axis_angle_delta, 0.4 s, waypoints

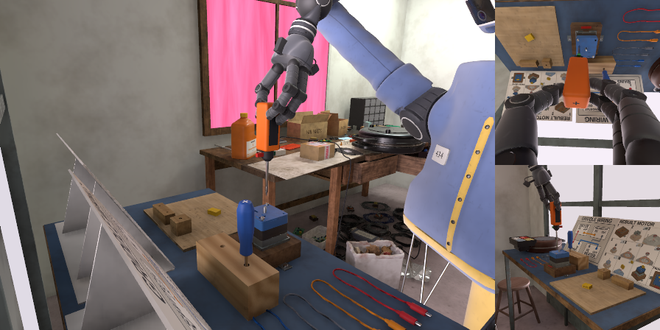R 588 -36 336, 40 21 -89, -47 88 -1, 36, tips 0 -31 176, 15 28 178, -15 28 178. Base. Camera 686 665 401, -6 -96 -26, -100 7 0

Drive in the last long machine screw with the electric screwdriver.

position: 1.4 5.4 1.0; rotation: -0.21 -0.18 0.96 0.4; gripper: 2.1; thumb: 0.0 2.2 -0.8; index: 0.0 -1.7 -0.5; middle: 0.0 -1.9 -0.6
base: 0.0 0.0 0.0
